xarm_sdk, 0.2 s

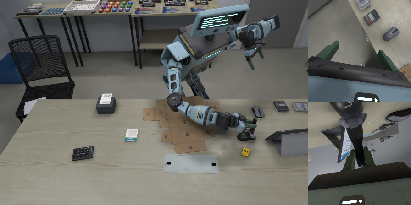R 704 -181 120, 43 83 -36, -89 46 0, 24. L 440 168 277, 41 30 -86, 16 -95 -26, 110. Base. Camera 1174 -1159 1169, -63 41 -66, 59 81 -6
right.set_servo_cartesian([704.3, -181.1, 119.6, 179.4, 68.9, -117.8])
right.set_gripper_position(184)
left.set_servo_cartesian([440.1, 167.5, 277.0, -163.4, -26.0, 2.2])
left.set_gripper_position(850)
base.move(0.0, 0.0, 0.0)

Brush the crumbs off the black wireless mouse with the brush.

right.set_servo_cartesian([697.2, -196.1, 121.2, 179.4, 68.7, -117.8])
right.set_gripper_position(2)
left.set_servo_cartesian([440.2, 167.6, 276.9, -163.3, -26.0, 2.2])
base.move(0.1, 0.0, 0.0)
